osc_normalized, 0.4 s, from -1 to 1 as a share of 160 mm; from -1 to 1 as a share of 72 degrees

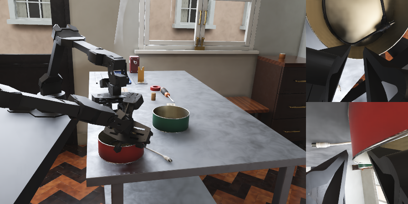R 486 20 51, 42 59 -69, -85 52 -7, 30. L 397 96 83, -5 -3 -100, -90 -44 6, 21. Camera 490 -732 447, 4 95 -32, 100 -3 4

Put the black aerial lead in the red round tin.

[0.000, 0.000, 0.000, 0.002, 0.002, 0.000, 0.10, -0.154, 0.267, 0.413, -0.076, -0.167, -0.047, -0.08]
